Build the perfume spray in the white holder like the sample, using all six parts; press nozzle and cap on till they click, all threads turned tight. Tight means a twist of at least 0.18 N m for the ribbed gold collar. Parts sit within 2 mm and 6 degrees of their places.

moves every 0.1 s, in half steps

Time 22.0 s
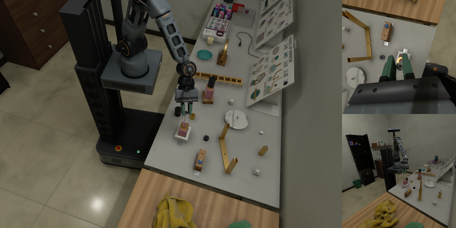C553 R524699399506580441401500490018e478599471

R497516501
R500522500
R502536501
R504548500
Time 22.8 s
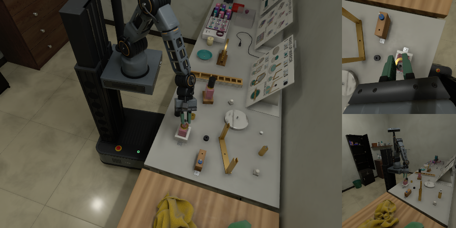C553 R525716399506580441401500490018e487605463

R500528500
R500526500
R500518500
R500510500
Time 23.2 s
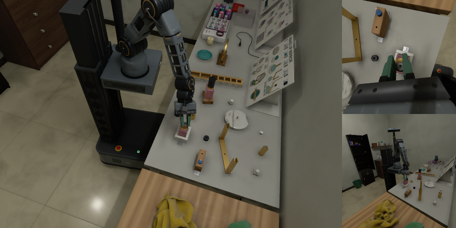C553 R525720399506580441401500490018e490607460

hold
hold
R500500500500500500517
hold
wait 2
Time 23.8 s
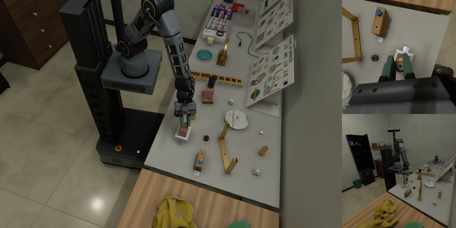C553 R525720399506580441401500490024e491608460

hold
hold
hold
hold
R506484483
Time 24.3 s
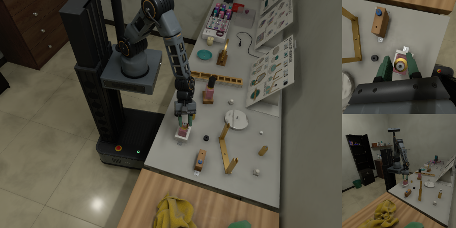C553 R525720399506580441401500490035e491608460

R516470463500502500506
R528476435500506500500
R539494413500508500500
R543508402500508500500
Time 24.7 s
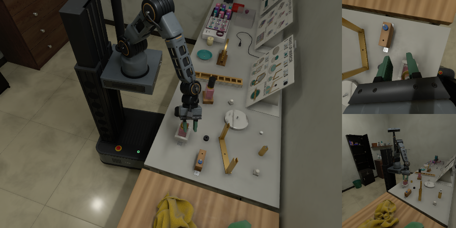C553 R531716386504580441400500494035e492611455

R541514401500506500500
R541520401498506499500
R540526407498506499500
R531528430500506500500
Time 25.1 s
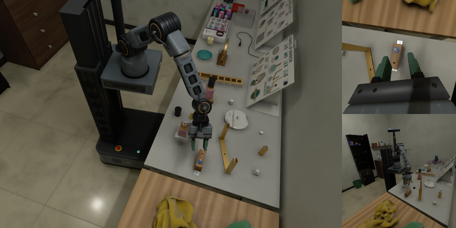C553 R539721365501580441400500499041e499624443

R521528454
R511518478
R502506492498500499500
hold
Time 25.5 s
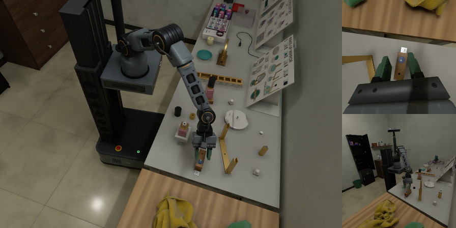C553 R542725359500581441400500500041e501630439

hold
R499512490
R497524482
R495528485
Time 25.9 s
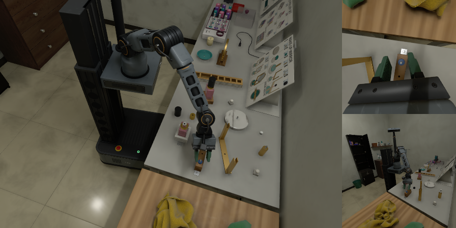C553 R542727357500580441400500500041e502632438

R497528493
R498526499
R500524500
R500514500
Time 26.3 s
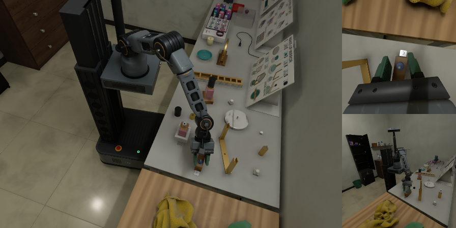C553 R541733356500580440400500500041e503636436

hold
hold
R500500500500500500473
hold
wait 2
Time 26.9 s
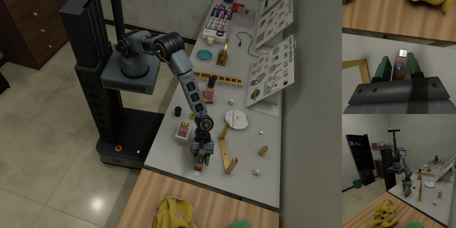C553 R541734356500580440400500500037e503636436

hold
hold
hold
hold
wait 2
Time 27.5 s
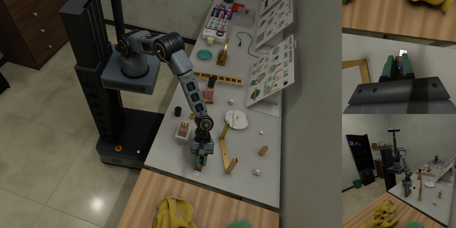C553 R541734356500580440400500500018e503636436

R500482500500500500504
R501462503
R494454517
R487454537500498500500
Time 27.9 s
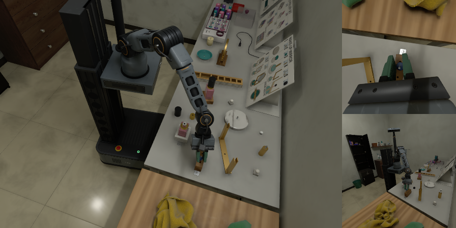C553 R540726359500580440400500500018e501631438

R480458556500496500500
R472464572500496500500
R468470584502496501500
R467472590502494501500
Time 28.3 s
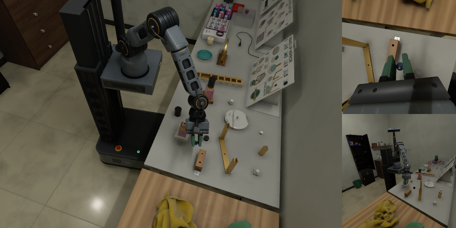C553 R535718375503580440400500496018e496618447

R466474591500494500500
R464478593500494500500
R466482594502494501500
R468486588502494501500
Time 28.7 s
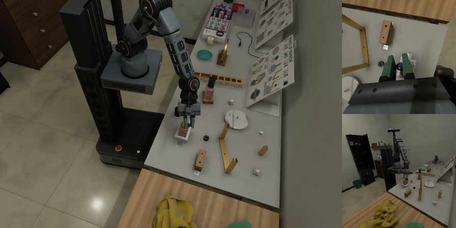C553 R527713395506580440400500491018e489607460

R475498569
R482510545502498501500
R491512523
hold
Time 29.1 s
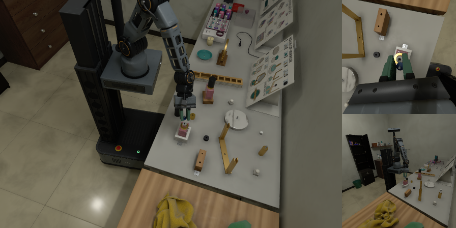C553 R524714403506580441401500490018e486604465

hold
hold
R501500494
R503502488
R505504484
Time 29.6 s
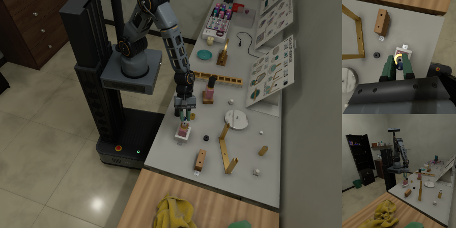C553 R524714402506581441401500490018e487604464

R504504486
R502506489
R501506494
R502508497
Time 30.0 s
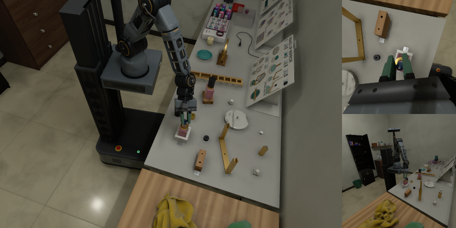C553 R525716400506581441401500490018e488605462

R501510498
R500514500
R499516502
R499512502
